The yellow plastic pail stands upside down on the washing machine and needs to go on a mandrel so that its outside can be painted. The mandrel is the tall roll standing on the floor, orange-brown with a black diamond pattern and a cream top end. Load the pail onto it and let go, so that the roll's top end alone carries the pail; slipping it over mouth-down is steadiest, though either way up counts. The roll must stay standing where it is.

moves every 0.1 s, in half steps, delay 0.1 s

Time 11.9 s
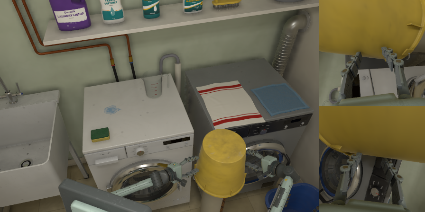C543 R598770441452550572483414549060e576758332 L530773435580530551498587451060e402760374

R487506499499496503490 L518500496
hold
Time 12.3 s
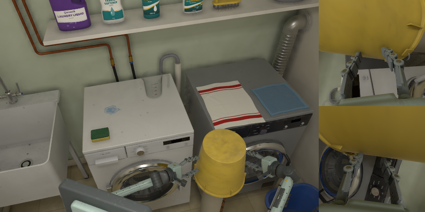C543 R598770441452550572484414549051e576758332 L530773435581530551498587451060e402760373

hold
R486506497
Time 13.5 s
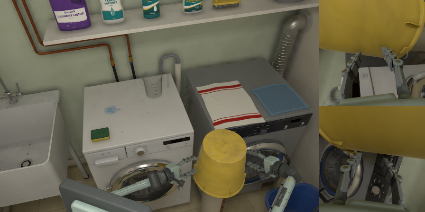C543 R602770441452550572484414549060e576756333 L527773434580531551498587451059e399760373

R549476477500500500540 L454482479500500500540
R551466464500500500540 L455472472500500500540
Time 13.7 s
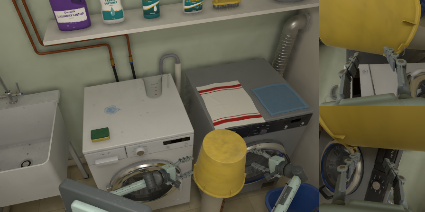C543 R607768439451550572484414549074e578753335 L522772432581530551498587451073e394762373

R545454449500500500536 L463458463500500500537
R537446439 L471450455
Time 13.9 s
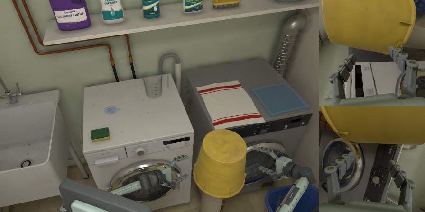C543 R612763434451550572484414548100e579749335 L517768429580530551498587451099e388762372

R527442435 L482442451
R518442434 L491440452e488484507
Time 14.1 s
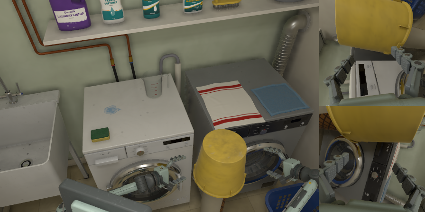C543 R616757427451549572484414548116e581747333 L514762423580530551498587451106e385762372

R512448440 L495446459e495482510
R508456448 L500456466e501486508
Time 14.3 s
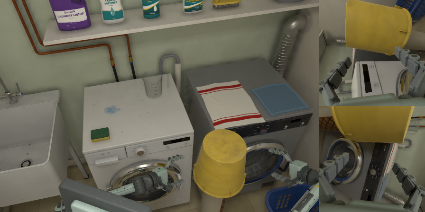C543 R618751420452550572484414548116e581746330 L513756418580530551498587451116e383760373

R505468462 L502468476
R502478476 L503476484
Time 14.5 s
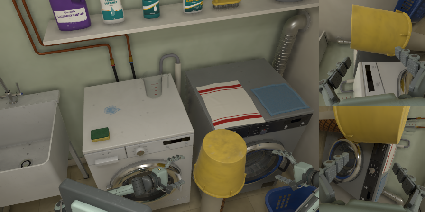C543 R619746415452550572484414548116e582746328 L513751415580530551498587451116e383759374

R500492487 L501490491
hold
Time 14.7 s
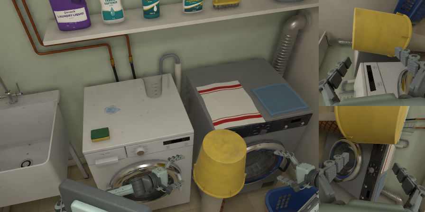C543 R619744413452550572484414549116e582746327 L513749414580530551498587451116e384758374

hold
hold
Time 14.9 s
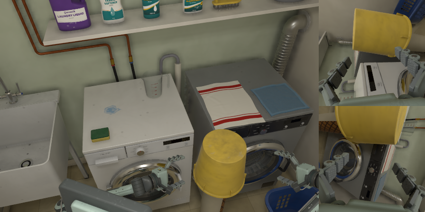C543 R619744412451550572484414549116e582746327 L513749413581530551498587451116e384758374

hold
hold
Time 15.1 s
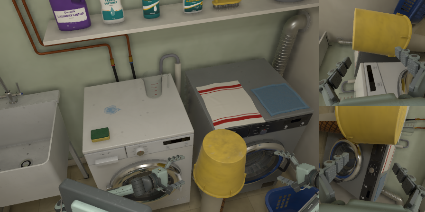C543 R619744412451550572484414549116e582746327 L513749413581530551498587451116e384758374

hold
hold
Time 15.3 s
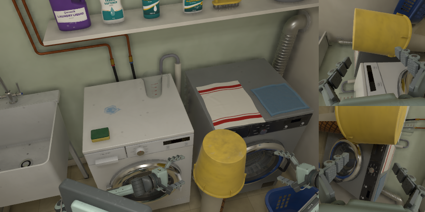C543 R619744412451550572484414549116e582746327 L513749413581530551498587451116e384758374

hold
hold
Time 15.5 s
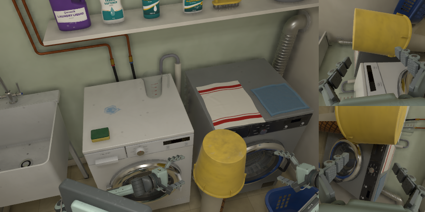C543 R619744412451550572484414549116e582746327 L513749413581530551498587451116e384758374

done
